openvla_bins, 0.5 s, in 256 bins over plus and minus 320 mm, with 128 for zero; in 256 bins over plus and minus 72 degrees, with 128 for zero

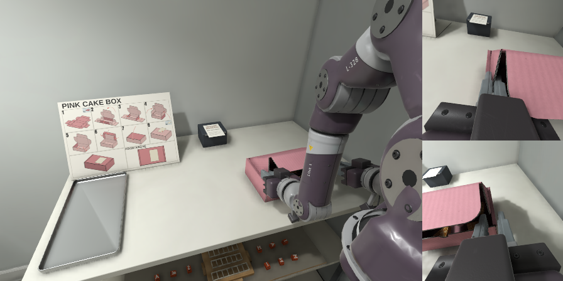R 417 86 704, -21 -15 97, 97 -17 18, 22. L 182 112 693, -21 -16 96, 98 -10 20, 6. Base. Camera 1418, -1 -85 -53

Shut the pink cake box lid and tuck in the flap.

155 121 119 123 131 110 79 128 128 128 128 128 128 0 128 128 128
